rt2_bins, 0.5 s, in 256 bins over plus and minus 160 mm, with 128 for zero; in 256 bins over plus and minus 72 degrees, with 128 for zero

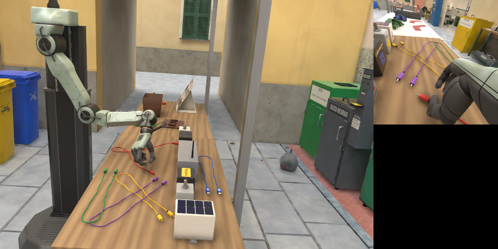R 332 555 44, 25 32 -91, 81 -58 2, 9, tips 23 36 129, 24 77 131, 8 52 89, -14 48 80. Base. Camera 1723 696 697, -96 3 -29, 1 100 7

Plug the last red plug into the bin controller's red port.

0 136 143 94 128 129 114 235 128 128 128 128 128 128 128 128 128 128 128 128 128 128 128
